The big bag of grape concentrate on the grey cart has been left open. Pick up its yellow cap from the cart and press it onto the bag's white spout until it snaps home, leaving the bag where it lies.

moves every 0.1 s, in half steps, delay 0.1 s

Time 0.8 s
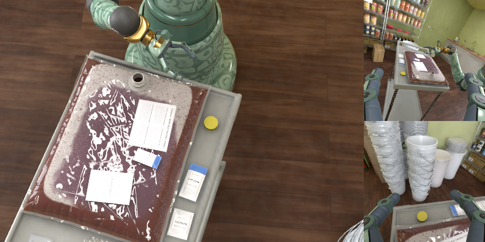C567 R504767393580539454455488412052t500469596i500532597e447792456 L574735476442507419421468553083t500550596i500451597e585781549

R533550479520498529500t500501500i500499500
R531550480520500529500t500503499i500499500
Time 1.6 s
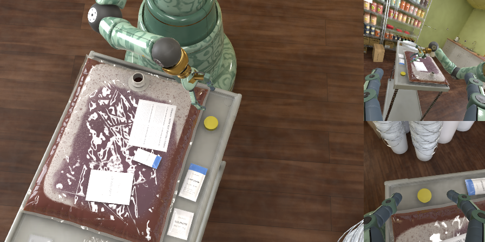C567 R516791384554580473460495408048t500470597i500530597e451782438 L574735476442507419421468553083t500550596i500451597e585781549

R513560493518498529500
R507558496518498527500
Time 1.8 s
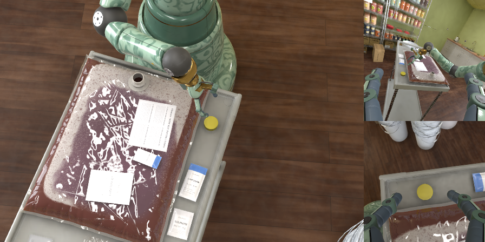C567 R518798383545587479461497408049t500470597i500530597e454781435 L574735476442507419421468553083t500550596i500451597e585781549

R502548500512500518500
R500534502505500507500
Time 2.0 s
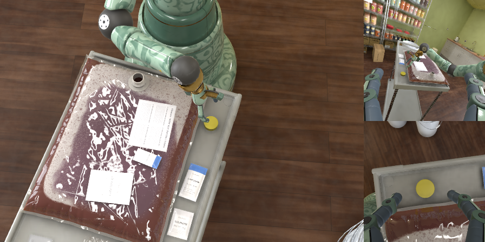C567 R518806382535592485461500408049t500470597i500530597e459780432 L574735476442507419421468553083t500550596i500451597e585781549

R501518504
R498506502
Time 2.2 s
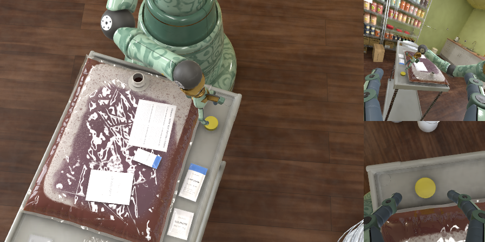C567 R518808383535593486462500408049t500470597i500530597e459780432 L574735476442507419421468553083t500550596i500451597e585781549

R498500502
hold
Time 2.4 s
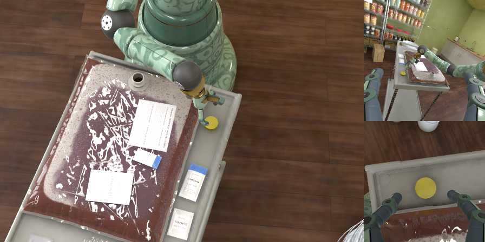C567 R518808383535593486462500408049t500470597i500530597e460781433 L574735476442507419421468553083t500550596i500451597e585781549

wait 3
R499496504
hold
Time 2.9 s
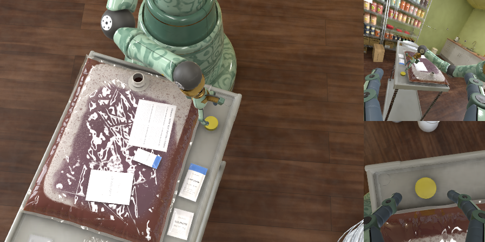C567 R518808383535593486462500408049t500470597i500530597e460781433 L574735476442507419421468553083t500550596i500451597e585781549

R498496502
hold
hold
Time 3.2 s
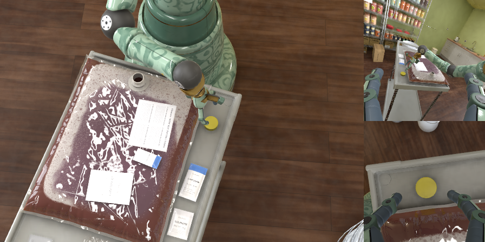C567 R518808383535593486462500408049t500470597i500530597e459781433 L574735476442507419421468553083t500550596i500451597e585781549

R500512500
R502526500
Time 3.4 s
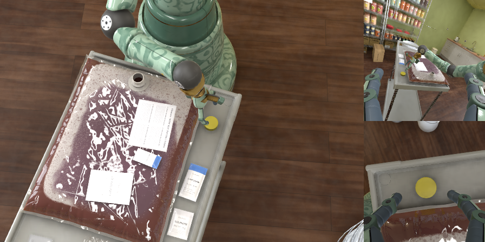C567 R518808383535593486462500408049t500470597i500530597e459781433 L574735476442507419421468553083t500550596i500451597e585781549

R502538500
R502546500
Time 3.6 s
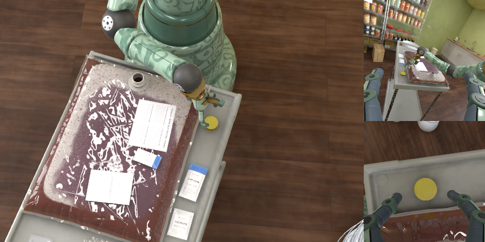C567 R519812382535593486462500408049t500470597i500530597e460782433 L574735476442507419421468553083t500550596i500451597e585781549

R502544500
R500536500
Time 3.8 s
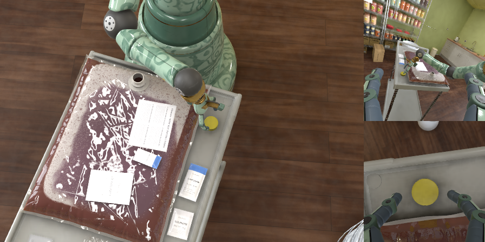C567 R519817382535593486462501408049t500470597i500530597e461783434 L574735476442507419421468553083t500550596i500451597e585781549

R500524502
R498516502
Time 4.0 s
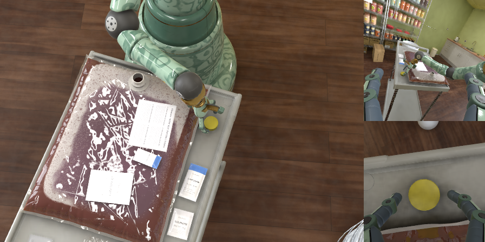C567 R519821382535593486462500408049t500470597i500530597e462784435 L574735476442507419421468553083t500550596i500451597e585781549

hold
hold
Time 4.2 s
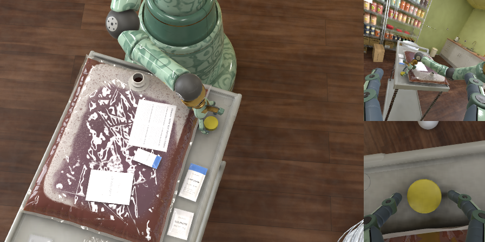C567 R519823382535593486462500408049t500470597i500530597e462785436 L574735476442507419421468553083t500550596i500451597e585781549

hold
R500502502t500504500i500495500
R500508502t500508499i500488499
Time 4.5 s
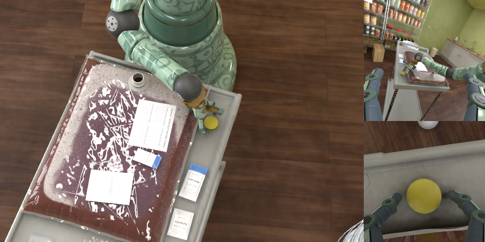C567 R519823382535593486462500408049t500470597i500530597e462785436 L574735476442507419421468553083t500550596i500451597e585781549

Rt500505500i500495500
Rt500505500i500495500
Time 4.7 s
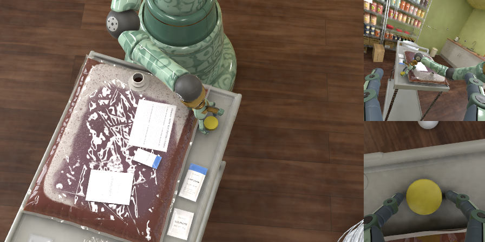C567 R519824382535593486462500408041t500474596i500526597e462785436 L574735476442507419421468553083t500550596i500451597e585781549

Rt500501500
Rt500505499i500491498
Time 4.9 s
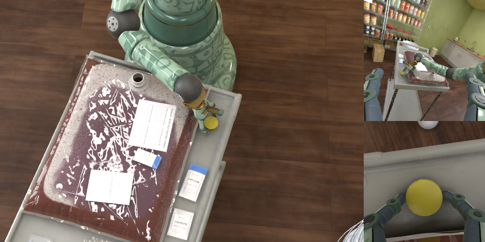C567 R519824382535593486462500408036t500476596i500523597e462785436 L574735476442507419421468553083t500550596i500451597e585781549

Rt500510498i500485496
R498496502t500512497i500483495
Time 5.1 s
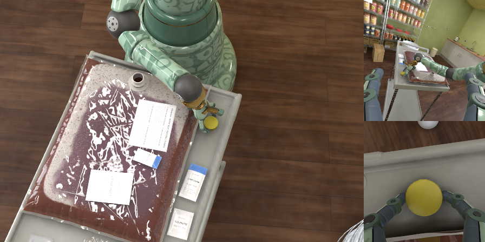C567 R519824382535593486462500408034t500477596i500522596e462785436 L574735476442507419421468553083t500550596i500451597e585781549

R498484502i500484496
R498470502t500513497i500483495
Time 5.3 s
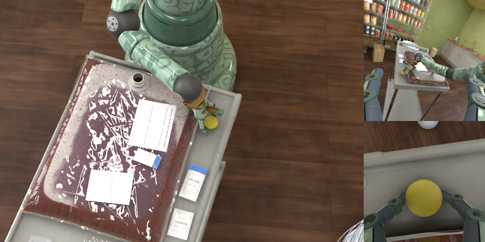C567 R519823382535593486462500408033t500477596i500521596e462785436 L574735476442507419421468553083t500550596i500451597e585781549

R500452500t500512497
R498434502
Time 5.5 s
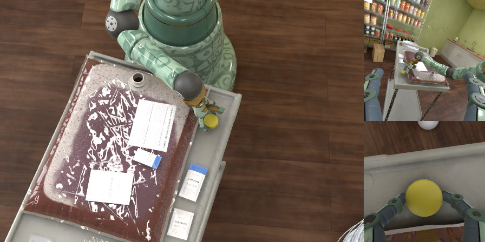C567 R519820382535593486462500408032t500478596i500521596e462784435 L574735476442507419421468553083t500550596i500451597e585781549

R489420506
R478412513500502500500
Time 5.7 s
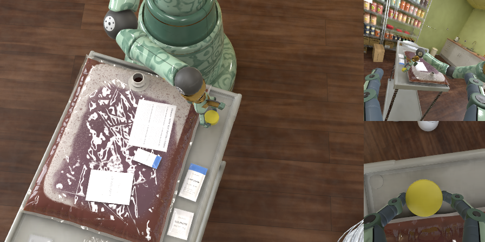C567 R519812382535593486462500408032t500478596i500521596e461783434 L574735476442507419421468553083t500550596i500451597e585781549

R460420524500504500500
R442436534500504500500
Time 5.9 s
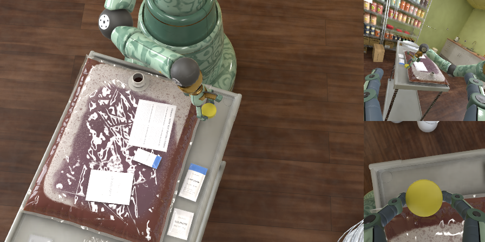C567 R516803384535593485461500408032t500478596i500521596e458780433 L574735476442507419421468553083t500550596i500451597e585781549

R427462541500504500500
R417484545500504500500
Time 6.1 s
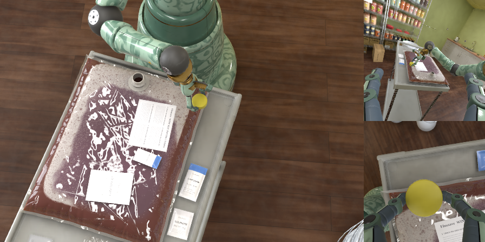C567 R509797387535593485459500409032t500478596i500521596e452778434 L574735476442507419421468553083t500550596i500451597e585781549

R414496548500504500500
R416502547500506500500
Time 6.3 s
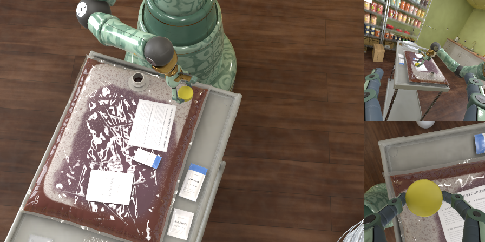C567 R497796394534593484458500409032t500478596i500521596e441779442 L574735476442507419421468553083t500550596i500451597e585781549

R427504541
R439504533500504500500
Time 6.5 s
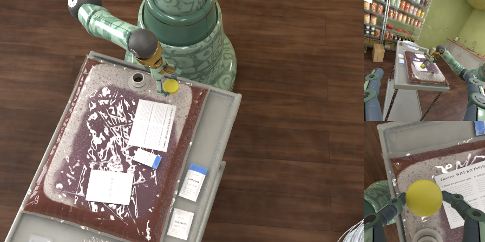C567 R491797397534593484456500410032t500478596i500521596e438780446 L574735476442507419421468553083t500550596i500451597e585781549

R456504525
R469502518
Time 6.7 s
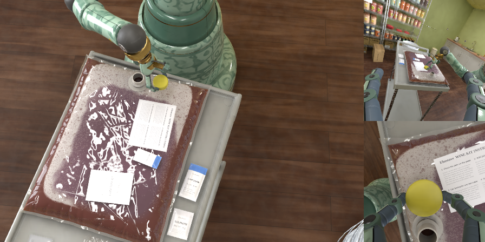C567 R485797400534593483455500411032t500478596i500521596e435781452 L574735476442507419421468553083t500550596i500451597e585781549

R484500509500500502500
hold
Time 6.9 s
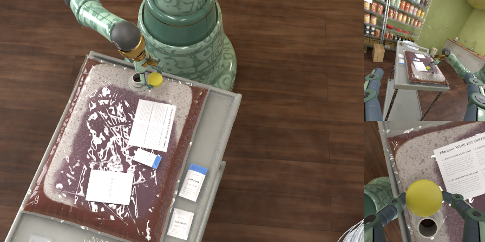C567 R482797402534593483455500411032t500478596i500521596e434782456 L574735476442507419421468553083t500550596i500451597e585781549

hold
hold
hold
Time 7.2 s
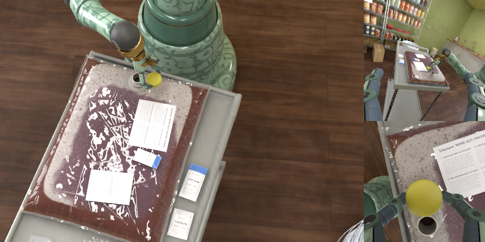C567 R482798402533593483455500411032t500478596i500521596e433781456 L574735476442507419421468553083t500550596i500451597e585781549

R487498509t500510498i500485497
R474500515t500509498i500487497
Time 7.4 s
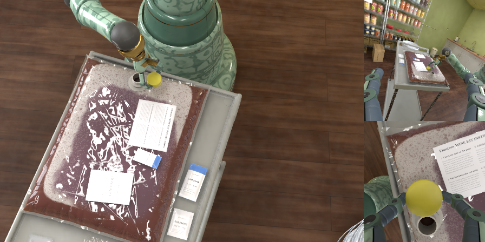C567 R482797402533593483455500411032t500478596i500521596e433781456 L574735476442507419421468553083t500550596i500451597e585781549

R465502519t500508498i500488497
R463504520
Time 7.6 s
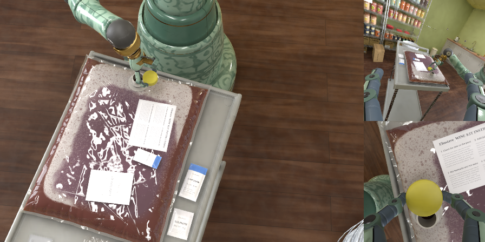C567 R479798403533593483455500411033t500478596i500521596e432782458 L574735476442507419421468553083t500550596i500451597e585781549

R467508517t500507499i500489498
R472512514
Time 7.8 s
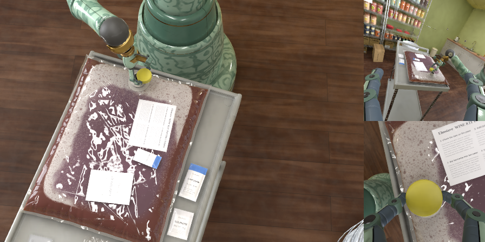C567 R475798405533593483455500411033t500477596i500521596e431782462 L574735476442507419421468553083t500550596i500451597e585781549

R482512510i500490498
R489512508t500507499
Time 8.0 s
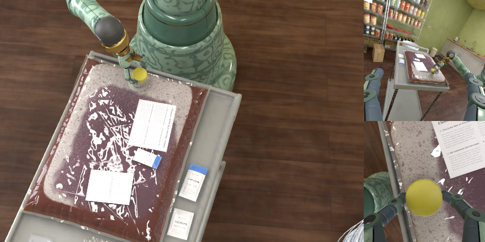C567 R472800406533593483455500411033t500477596i500521597e430783465 L574735476442507419421468553083t500550596i500451597e585781549

R495510505
R496510503
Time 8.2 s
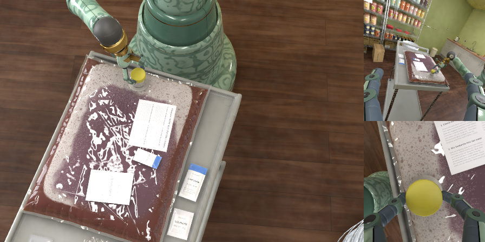C567 R471801407533593483455500411033t500477596i500521597e430783467 L574735476442507419421468553083t500550596i500451597e585781549

R498510502
R500510502
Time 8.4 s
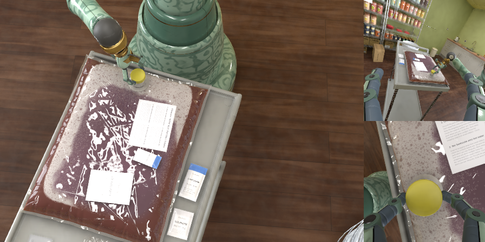C567 R471803407533593483455500411033t500477596i500521597e430783467 L574735476442507419421468553083t500550596i500451597e585781549

R500510502
R500510502
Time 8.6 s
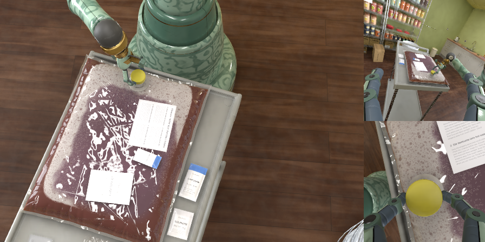C567 R471804407533593483455500411033t500477596i500521597e430784468 L574735476442507419421468553083t500550596i500451597e585781549

R498506502
hold
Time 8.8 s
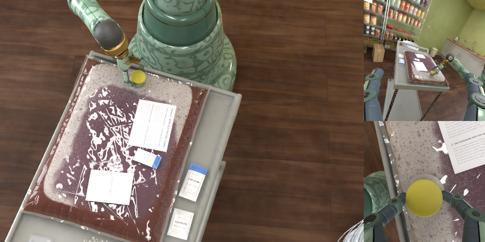C567 R471805407533593483455500411033t500477596i500522597e431784468 L574735476442507419421468553083t500550596i500451597e585781549

hold
hold
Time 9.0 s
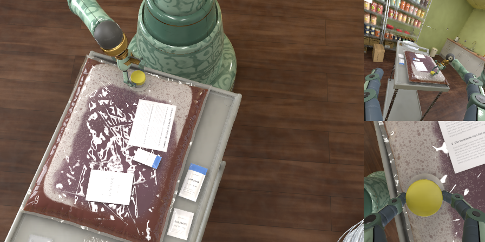C567 R471805407533593483455500411033t500477596i500522597e431784468 L574735476442507419421468553083t500550596i500451597e585781549

Rt500503499i500495499
Rt500499500i500499500
Rt500498500i500502500
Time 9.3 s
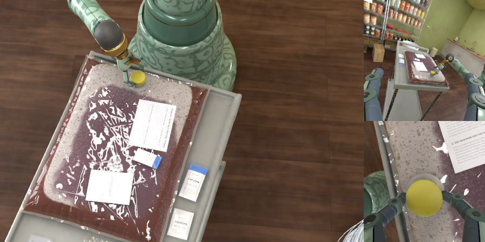C567 R471805407533593483455500411034t500477596i500522597e431784468 L574735476442507419421468553083t500550596i500451597e585781549

Rt500496500i500504500
Rt500494500i500507500
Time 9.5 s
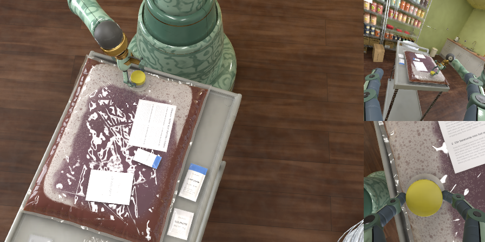C567 R471805407533593483455500411037t500475596i500523597e431784468 L574735476442507419421468553083t500550596i500451597e585781549

Rt500496500
Ri500503500
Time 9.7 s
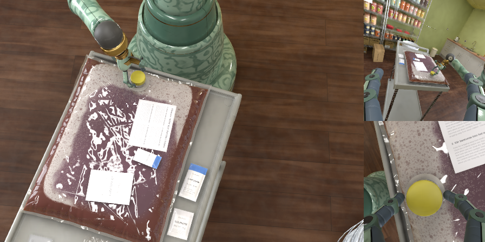C567 R471805407533593483455500411044t500472596i500527597e431784468 L574735476442507419421468553083t500550596i500451597e585781549

Ri500501500
R500490502
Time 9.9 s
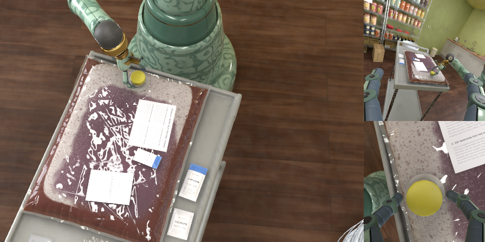C567 R471805407533593483455500411046t500471596i500529597e431784468 L574735476442507419421468553083t500550596i500451597e585781549

R498476500
R498472500
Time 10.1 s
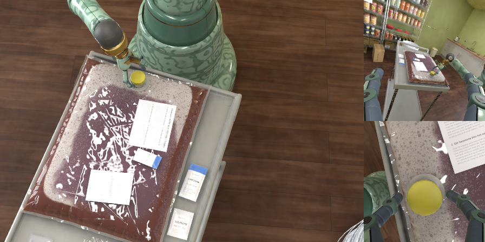C567 R471804407533593483455500411046t500471596i500529597e431784468 L574735476442507419421468553083t500550596i500451597e585781549

R498480502
hold
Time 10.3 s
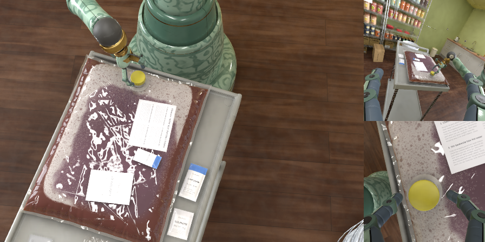C567 R471801407533593483455500411046t500471596i500529597e430783467 L574735476442507419421468553083t500550596i500451597e585781549

hold
Rt500506500i500494500
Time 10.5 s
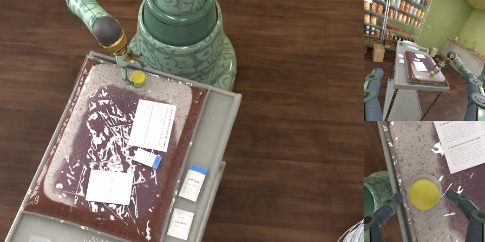C567 R471800407533593483455500411046t500471596i500529597e430783467 L574735476442507419421468553083t500550596i500451597e585781549

Rt500512500i500488500
Rt500512500i500488500
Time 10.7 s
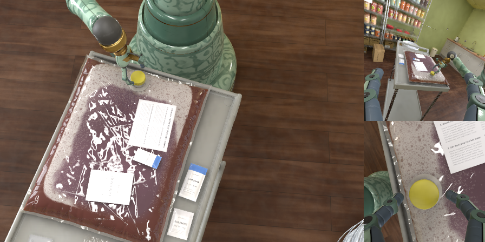C567 R471800407533593483455500411041t500474597i500526597e430783467 L574735476442507419421468553083t500550596i500451597e585781549

Rt500512500i500488500
Rt500505499i500494499
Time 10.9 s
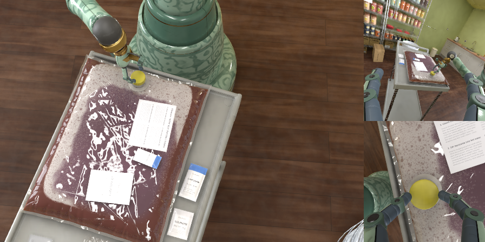C567 R471801407533593483455500411025t500482597i500518597e430783467 L574735476442507419421468553083t500550596i500451597e585781549

Rt500513495i500481492
Rt500504499i500495499
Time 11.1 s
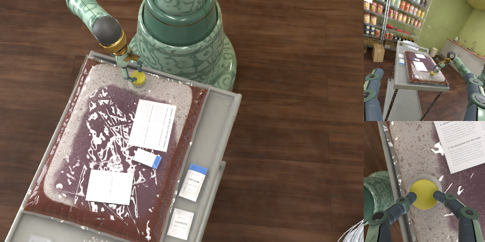C567 R471801407533593483455500411012t500488595i500511595e430783467 L574735476442507419421468553083t500550596i500451597e585781549

Rt500513495i500482492
Rt500497503i500504504
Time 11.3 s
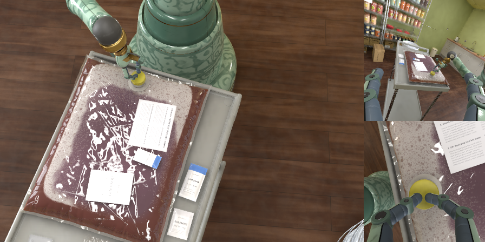C567 R471801407533593483455500411003t500492594i500506594e430783467 L574735476442507419421468553083t500550596i500451597e585781549

Rt500505498i500492497
Rt500495502i500507503
R498506502
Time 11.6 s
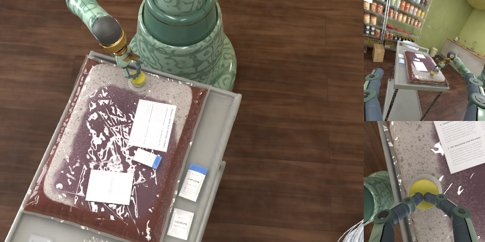C567 R471801407533593483455500411000t500494595i500504595e430783467 L574735476442507419421468553083t500550596i500451597e585781549

R498514502t500496502
R500516502
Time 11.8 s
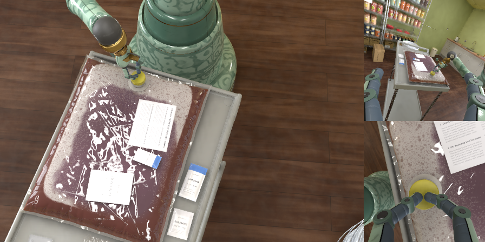C567 R471801407533593483455500411004t500491595i500507595e430783467 L574735476442507419421468553083t500550596i500451597e585781549

R500512500i500501501
R498514500
